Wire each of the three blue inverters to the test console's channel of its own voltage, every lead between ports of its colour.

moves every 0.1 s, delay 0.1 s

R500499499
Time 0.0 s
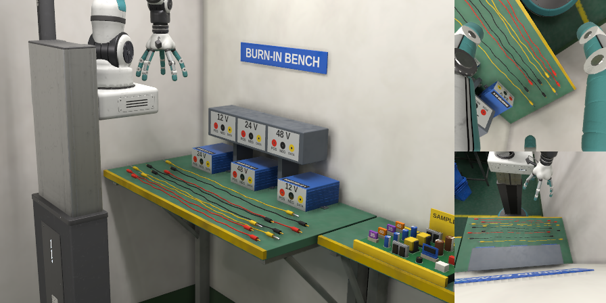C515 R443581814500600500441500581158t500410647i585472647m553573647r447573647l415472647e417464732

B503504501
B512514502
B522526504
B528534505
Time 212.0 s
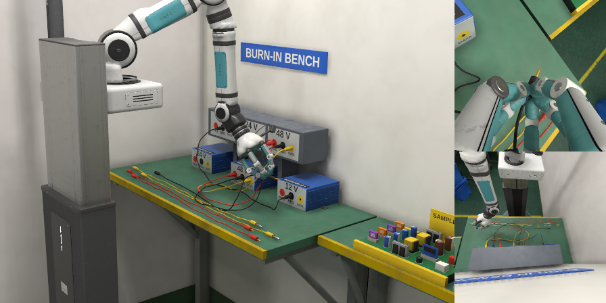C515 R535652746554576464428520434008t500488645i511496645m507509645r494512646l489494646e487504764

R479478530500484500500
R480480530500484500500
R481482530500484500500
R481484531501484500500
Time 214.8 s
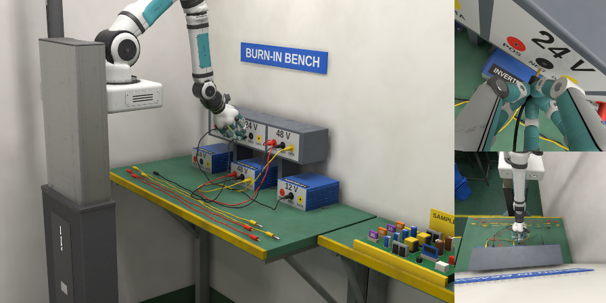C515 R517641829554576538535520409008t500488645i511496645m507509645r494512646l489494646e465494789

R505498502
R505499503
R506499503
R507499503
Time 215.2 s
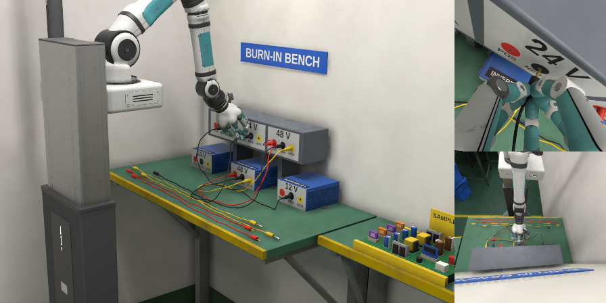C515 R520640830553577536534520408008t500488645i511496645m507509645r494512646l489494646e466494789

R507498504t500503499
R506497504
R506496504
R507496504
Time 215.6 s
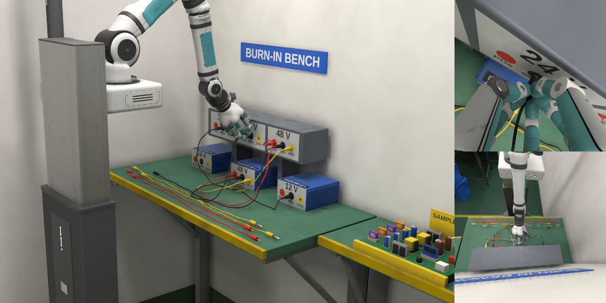C515 R522640832553577536534520408008t500489645i511496645m506509645r494512646l488495646e466495789

R507496504
R508496504r504492496
R509495505t500500499i499500500m500499500r503495498l505502498
R509496505t500499500l506502497
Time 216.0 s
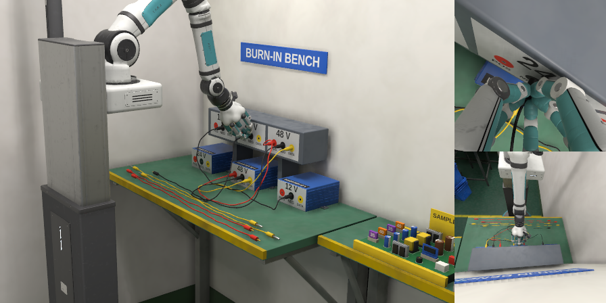C515 R523639833552577536534519408008t500489645i510497644m505509644r492512647l485495647e466495789

Rt500499500
Rt500501500
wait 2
R505499503t500499500i501500500m502500500r504496497l506501497
R503500501t500494501i505498501m504504501r501500498l501499498
R501501499t500491501i508497502m506507502r499503499l497498499
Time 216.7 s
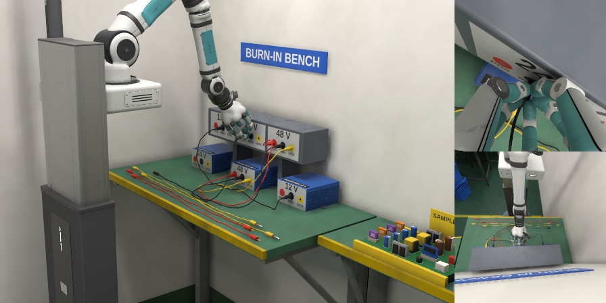C515 R523639833552577536534519408011t500488646i511497645m506510645r489513648l483495648e466494789

R499502497i509497502r498504500
R496501496i511497502m504504501r497504500l496499500
R493499494i511497502m502502500r498502500l498500500
R488493493500498500500
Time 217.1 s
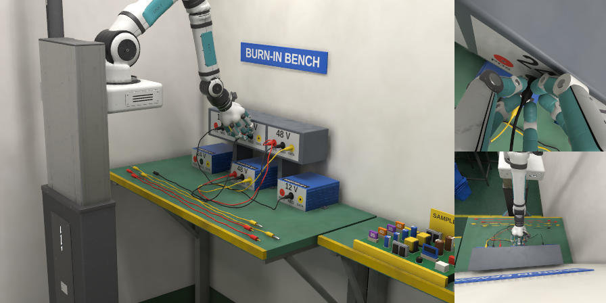C515 R523640832553577536534520408024t500480646i516495645m511516647r488516647l481493646e466495789

R482488494500495500500i503499501
R473487496500491500500i498500500
R465490498500486500500i497501500
R462495500501484500500
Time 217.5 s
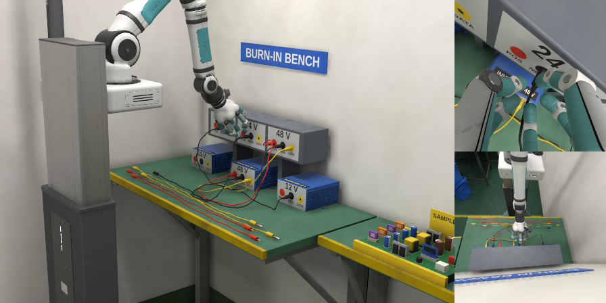C515 R515636831550577540541520411026t500479647i523493647m512517647r487517647l480494646e462490787

R462500502501483501500
R463503504500482501500
R464505505500481500500
R465507505500481500500
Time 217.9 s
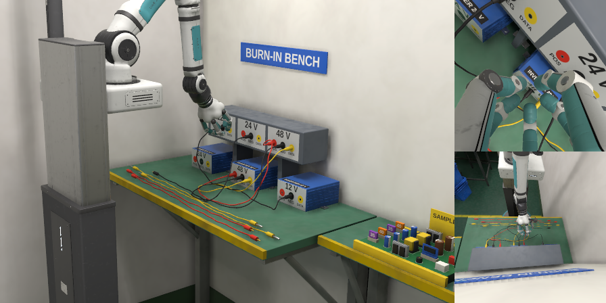C515 R497635832538576552563520425026t500479647i520493647m512517647r487517647l480494646e459487786

R466508506500482501500
R467510506500482501500
R468512507500482500500
R469514508501482500500
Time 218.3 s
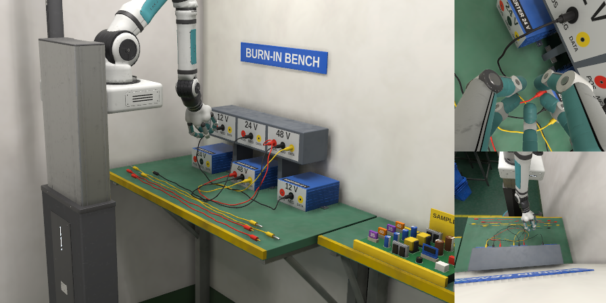C515 R482639836522577560581520445026t500479647i520493647m512517647r487517647l480494646e460490790

R470515509501482501500
R471516509500482501500
R471517509500482500500
R472519510500482500500
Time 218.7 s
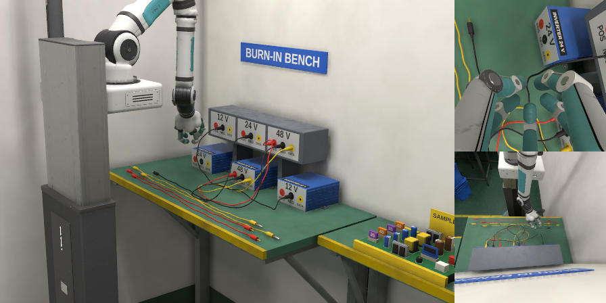C515 R468646840505577564593520469026t500479647i520493647m512517647r487517647l480494646e461497796

R473520511500482500500
R474522511501482500500
R475523512501482501500
R476524513500482501500
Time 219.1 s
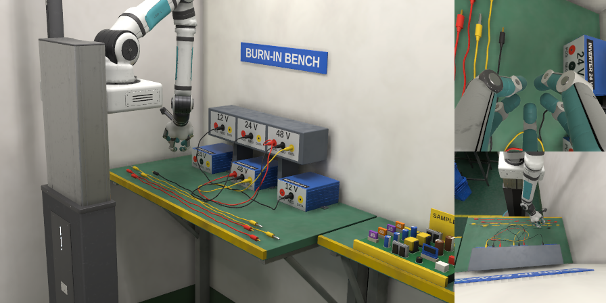C515 R455656846487577563598519496026t500479647i520493647m512517647r487517647l480494646e462506804

R477526513500482500500
R479526513500483500500
R482524512500485500500
R486519509500488500500
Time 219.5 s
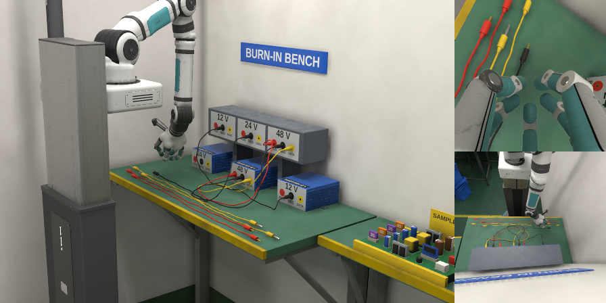C515 R444668852471577557595520523026t500479647i520493647m512517647r487517647l480494646e461518813

R490514506500492500500
R495507503500496500500
hold
hold
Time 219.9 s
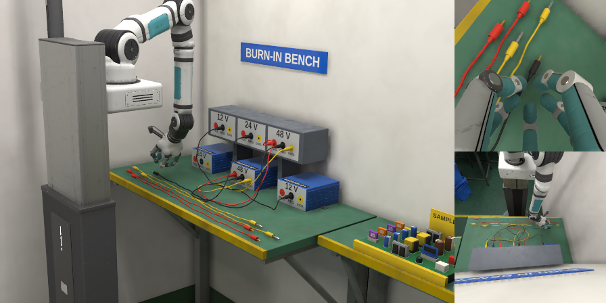C515 R439675856463577552592520535026t500479647i520493647m512517647r487517647l480494646e459525817

hold
hold
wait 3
R498500503
R494502509
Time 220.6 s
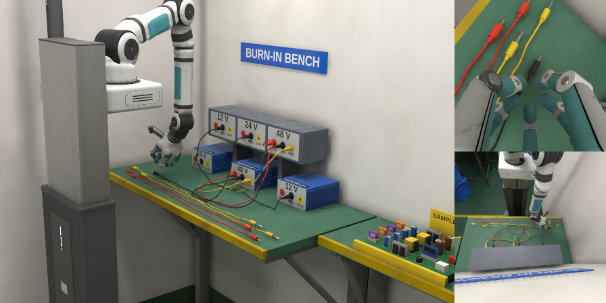C515 R439675856463577552592520535026t500479647i520493647m512517647r487517647l480494646e459525817

R491505515
R490508518
R491514517
R492518514501500500500
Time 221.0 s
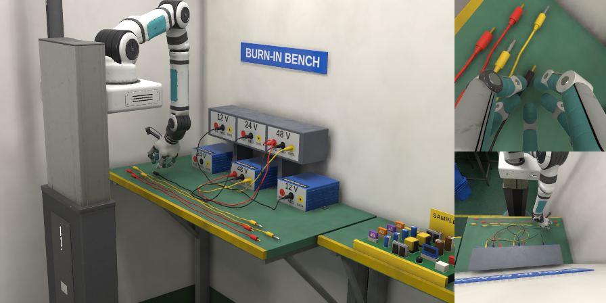C515 R436678863463577552592520535026t500479647i520493647m512517647r487517647l480494646e455528820

R494519509
R497517505
R499513502
R499509499t500502500i498501500m499499500r501498500l501500500
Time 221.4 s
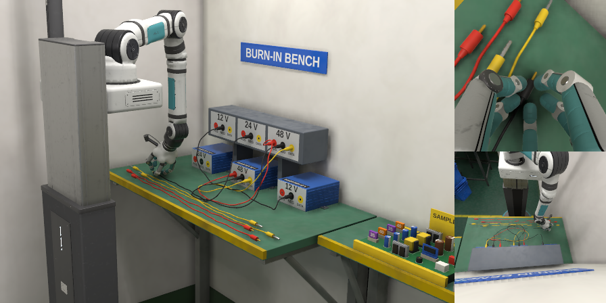C515 R434686867463577553591520535026t500479647i520493647m512517647r487517647l480494646e452536824

R500505498t500505500i495502500m497496500r503496500l505501500
Rl507502501
R500501498t500505500i495502500m497496500r502496500l503502501
R500502498t500505500i494502500m497495500r499500500l499501500
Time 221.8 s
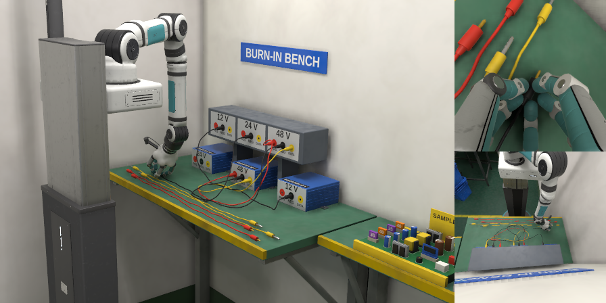C515 R434688867463577553592520535017t500484647i516495647m510514647r491514646l485494647e452539824

R501502498t500503500i496501500m498497500r499499500l500501500
Rt500502498i496501497m497496497r501496498l504503498
R500497498t500503497i494502495m496495495r502494497l507505497
R500493498t500501499i498501498m499498498r500496499l503504499
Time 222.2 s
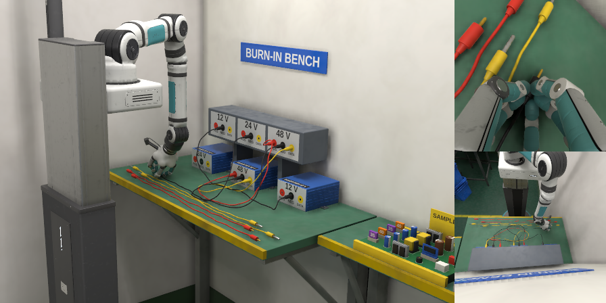C515 R434689867463577553592520535010t500487646i511496646m507510646r494512645l488494646e453540824

R500488499t500502499i497501498m498497498r501494498l505504497
R500485498t500503499i496502498m497496498r502493497l507504497
R500483498l507504496
R500483499
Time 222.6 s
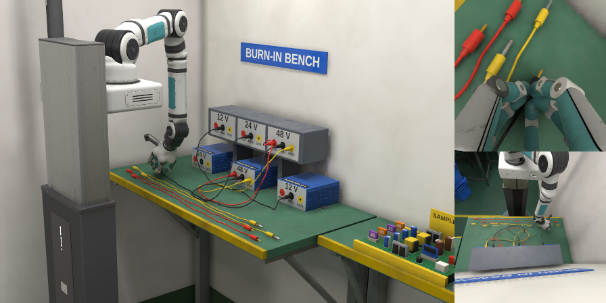C515 R434684866463577553592520535009t500488645i510496645m506509645r494512646l489494646e452536823

R500489499t500503498i496502498r502493497
hold
hold
R501493498500504500500
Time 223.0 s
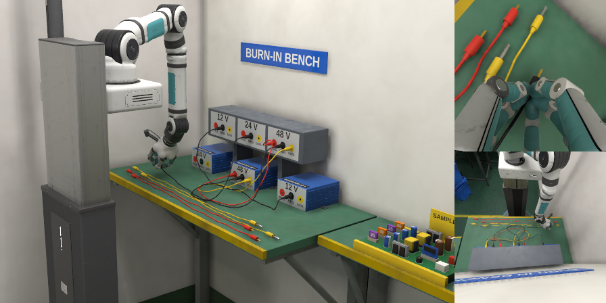C515 R434681866463577553592520535008t500488645i510496645m506509645r494512646l489494646e452531822

R502487498500508500500
R503484498500511500500
R504484498500514500500
R506486499501515500500
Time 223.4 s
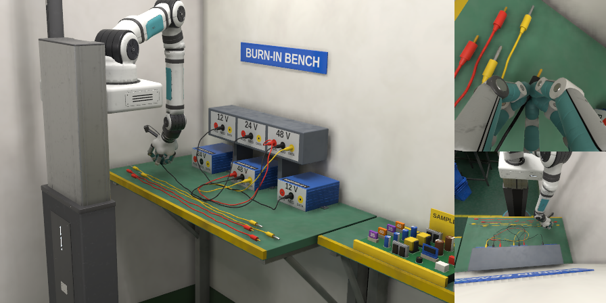C515 R435675866471577557595520522008t500488645i510496645m506508645r494512646l489494646e451527822

R507488500501515500500
R508491500500516500500
R508493501500516500500
R508495502501516500500
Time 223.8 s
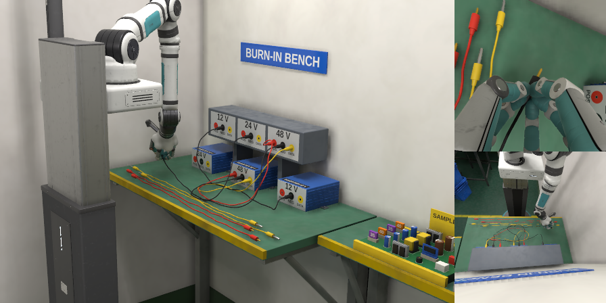C515 R439671867485577563598520499008t500488645i510496645m506508645r495512646l489494646e447522822

R508496502501515500500
R509497502501515500500
R510498503501516500500
R509500503500516499500
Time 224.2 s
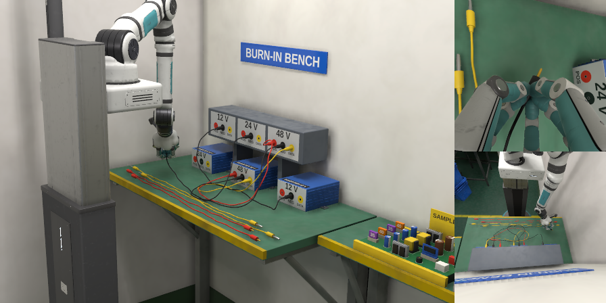C515 R444670868500576565595521476008t500488645i510496645m506508645r494512646l489495646e443521823

R509500503500516499500
R509500503501515500500
R510501503501515500500
R510502503500516499500
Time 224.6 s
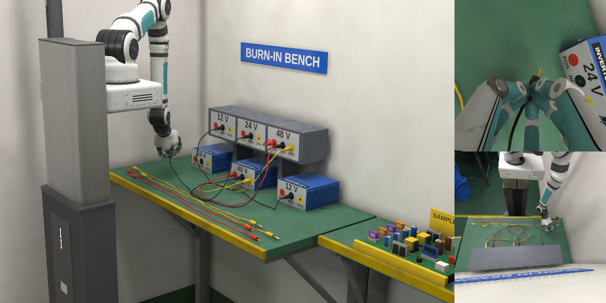C515 R448670870515575564587521455008t500488645i510496645m506508645r494512646l489495646e438521825

R510502504500516499500
R510502504501515500500
R511502504501516500500
R512502505500516499500
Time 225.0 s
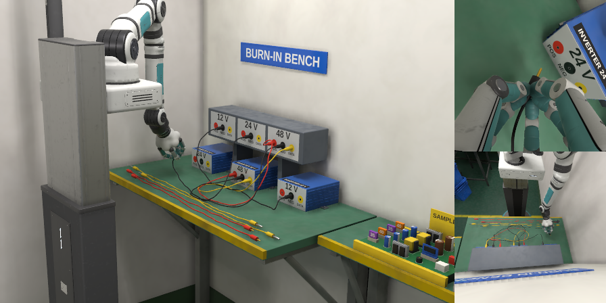C515 R454672872530575559573521435008t500488645i510496645m506508645r494512646l489495646e433523827

R511503505500515499500
R512504505500515500500
R513505505500516500500
R515508507500515499500
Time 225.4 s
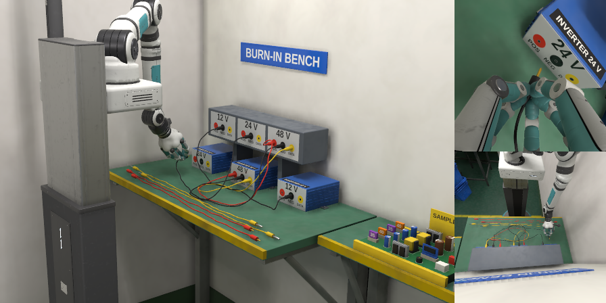C515 R460674875544575550556521420008t500488645i510496645m506508645r494512646l489495646e430526828

R515511508500514499500
R514512507500510500500
R511511506500506500500
R506507503
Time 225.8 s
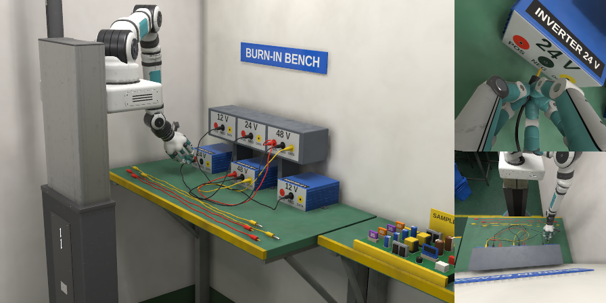C515 R466679878552575541541520411008t500488645i510496645m506508645r494512646l489495646e429532830

hold
hold
R500498498
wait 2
R503499500501502500500
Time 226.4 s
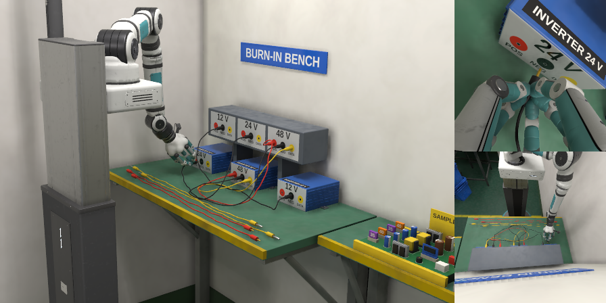C515 R467681879553575540540520410008t500488645i510496645m506508645r494512646l489495646e430534830

R505499501501504500500
R504499501
R502499500
R502498500
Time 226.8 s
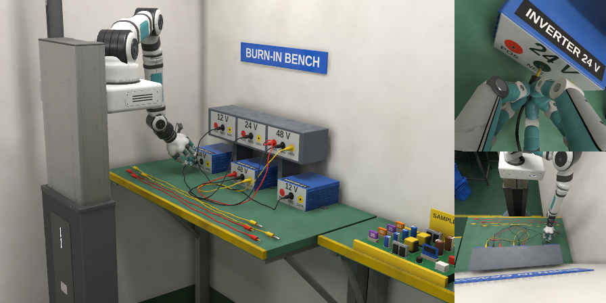C515 R469681880554575539537521409008t500488645i510496645m506508645r494512646l489495646e430535831

R503498501
R505499503
R506499503
R506498504
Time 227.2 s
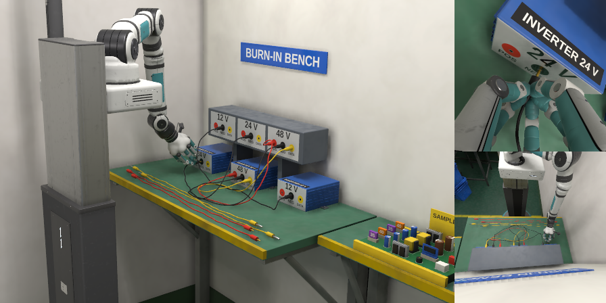C515 R470681881554575539536521409008t500488645i510496645m506508645r494512646l489495646e431535830

R507498504
R507497504
R506496504
R507496504
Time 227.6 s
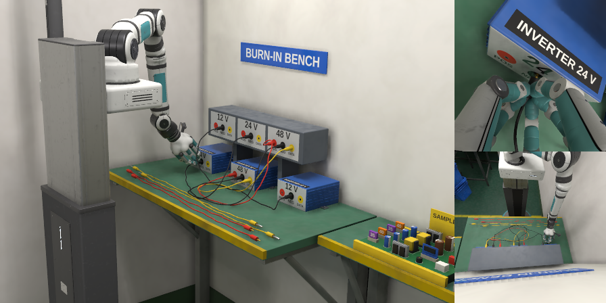C515 R472680882554575539537521409008t500488645i510496645m506508645r494512646l488495646e433535830

R507496504
R508495505t500503499
R509495506t500501500i499501499m500499499r503495497l506502497
R509496506r504495497
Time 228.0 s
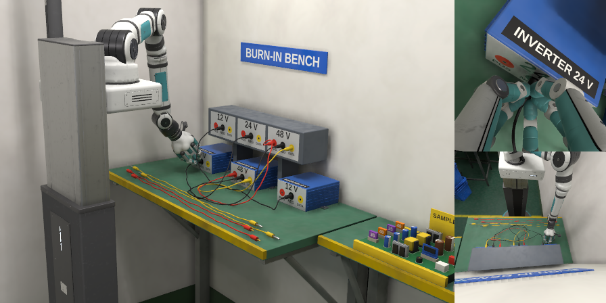C515 R473680883553575538537520409009t500489645i510497645m505509645r491513647l485495647e434535830

Rm501499500r505495497
hold
Ri498500499l510502496
hold
R505499503t500498500i501499500m502500500r505497497l507501497
R503500502t500494501i506498501m505504501r502500498l502499498
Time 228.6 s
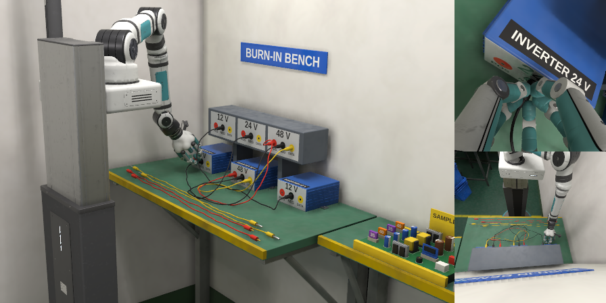C515 R474679884553576538537520409011t500489645i511497645m505510645r488513648l482496648e434534830

R501502500t500491501i509497501m506507501r500503499l499498498
R498502498i509497502m505507501r499503499l498498499
R496502496i510496503r499503500l497498500
R494499494i510496503m502502501l498499500
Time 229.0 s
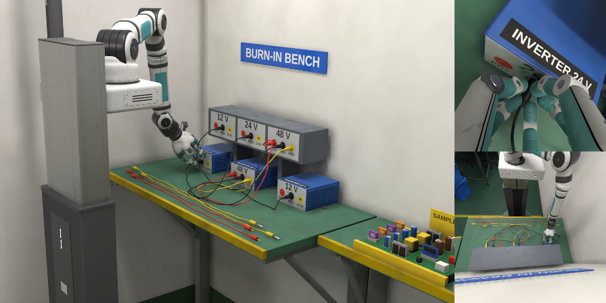C515 R474680883554575539537521409023t500480646i514496644m511515646r489516646l482494646e434535830

R491489493500499500500i508497502
R489480493500497500500i502499501
R484477492500491500500i498501500
R479478491500486501500
